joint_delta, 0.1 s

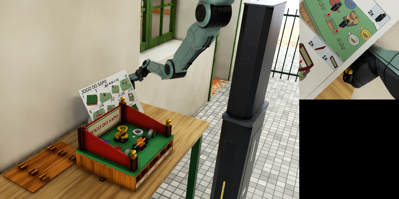R joints 31 34 48 37 -54 -64, 724 -253 79, 13 -2 -99, 95 30 11, 13, tips 19 39 148, 31 71 150, 8 71 150, -14 52 67. Torso joints 779. Base. Camera -382 1115 857, 51 -75 -42, -82 -57 4

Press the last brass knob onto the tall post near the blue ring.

R499479609464432567487t501516495i498493498m500492497r500500500 B500500500
